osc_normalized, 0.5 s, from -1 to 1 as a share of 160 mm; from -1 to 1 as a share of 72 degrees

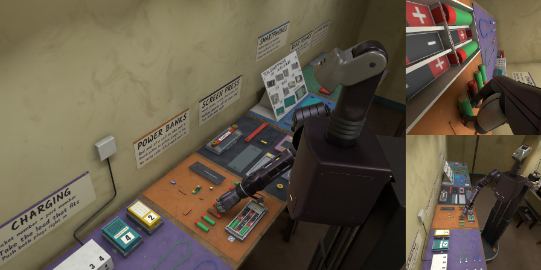R 307 -276 839, 52 -31 -80, 52 85 0, 6, tips 13 24 104, 14 50 105, 5 36 60, -8 34 53, -18 33 48. Base. Camera 276 568 1885, 10 -78 -62, -99 -15 2

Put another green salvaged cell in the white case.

[-0.068, 0.009, 0.245, -0.008, 0.007, 0.121, 1.00, 0.001, 0.003, -0.006, 0.003, -0.008, -0.004, 0.001, 0.001, -0.026, 0.001, 0.000, -0.018, 0.003, 0.001, -0.017, 0.000, 0.000, 0.000]
